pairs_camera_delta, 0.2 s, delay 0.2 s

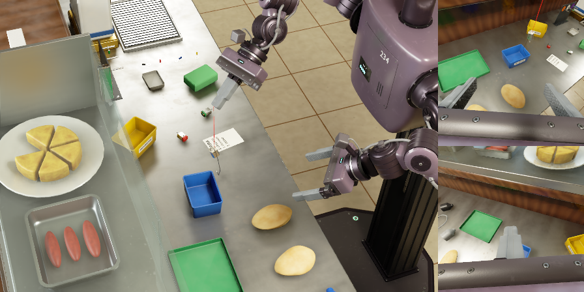R -2 -99 1686, -57 82 0, -73 -51 46, 0. L 195 68 1648, -77 19 61, 31 -72 62, 110. Camera 1483, 2 -68 -73

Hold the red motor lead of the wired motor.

R: grip=+1 | L: position x=+0 y=+0 z=+0 rotation rx=-0.1 ry=+0.0 rz=+0.0
